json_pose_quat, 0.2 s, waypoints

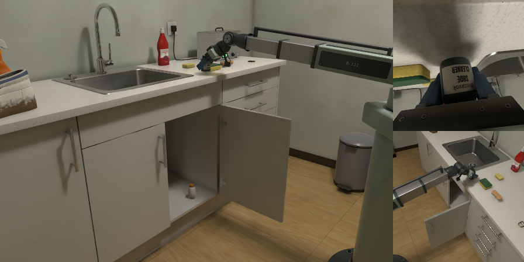R 776 -612 784, 63 -43 -65, 56 83 0, 54. Camera 859 1131 1051, -2 -94 -34, -100 3 -2
{"arm": {"position": [0.776, -0.612, 0.784], "rotation": [0.402, 0.267, 0.867, -0.123], "gripper": 0.054}}

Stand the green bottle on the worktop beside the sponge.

{"arm": {"position": [0.777, -0.614, 0.766], "rotation": [0.402, 0.263, 0.868, -0.122], "gripper": 0.040}}
